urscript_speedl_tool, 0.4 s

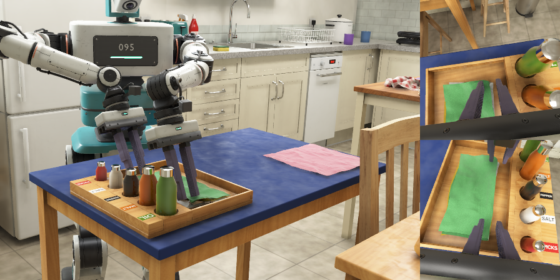R -177 436 1277, 34 87 -37, -73 0 -68, 28. L -37 437 1129, 27 92 -29, -73 0 -68, 29. Base. Camera 480, 1 26 97, 100 -3 0

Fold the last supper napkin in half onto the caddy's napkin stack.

speedl(in_tool([0.029, -0.004, -0.050, 0.00, 0.00, 0.00]), a=5) # right
rq_move(200) # right
speedl(in_tool([0.023, -0.004, -0.053, 0.01, 0.00, -0.02]), a=5) # left
rq_move(198) # left
set_base([0.000, 0.000, 0.000])
